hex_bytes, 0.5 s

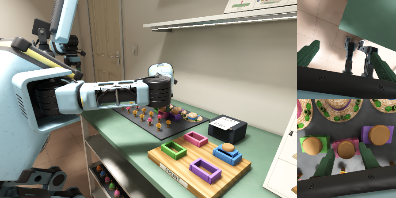R 85 348 913, 13 98 12, 65 0 -76, 52. L -453 202 1071, 0 100 0, 73 0 -69, 110. Base. Camera 407, 0 31 95, 100 0 0

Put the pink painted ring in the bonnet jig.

8028007FA800800800C09800800800800800800000800800800
